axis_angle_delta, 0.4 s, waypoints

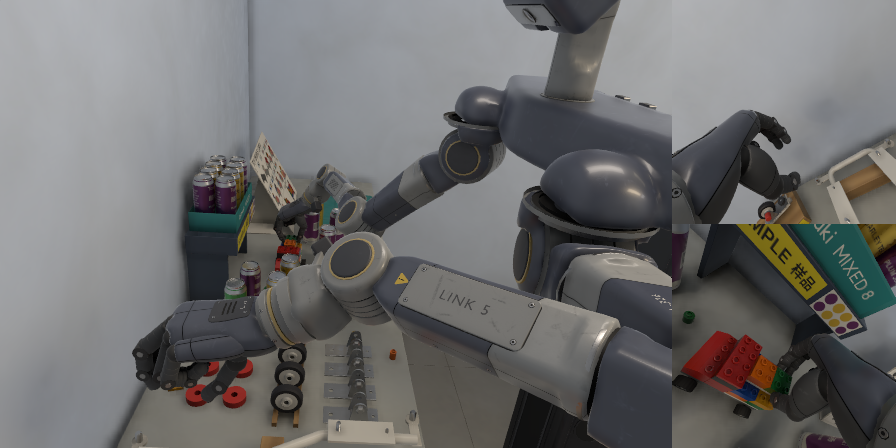R 456 -630 920, -1 -13 -99, 100 -7 0, 25, tips 14 25 124, 23 65 126, 6 66 125, -11 43 56, -22 42 51. L 492 269 1193, 37 0 -93, -93 0 -37, 41, tips 15 -19 124, 24 -75 126, 7 -75 126, -10 -40 66, -21 -39 60. Base. Camera 350 659 1568, -2 -91 -42, -100 -1 6

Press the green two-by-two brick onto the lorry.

right position: -0.1 0.1 0.0; rotation: 0.55 0.81 0.22 0.8; gripper: 3.2; thumb: 0.0 -0.4 0.0; index: 0.0 0.4 0.0; middle: 0.0 0.4 0.0; ring: 0.0 0.0 0.0; little: 0.1 -0.1 0.1
left position: 0.1 -0.1 0.0; rotation: -0.50 0.86 0.07 0.1; gripper: 4.2; thumb: 0.0 0.1 0.0; index: 0.0 0.0 0.0; middle: 0.0 0.0 0.0; ring: 0.0 0.0 0.0; little: 0.0 0.0 0.0
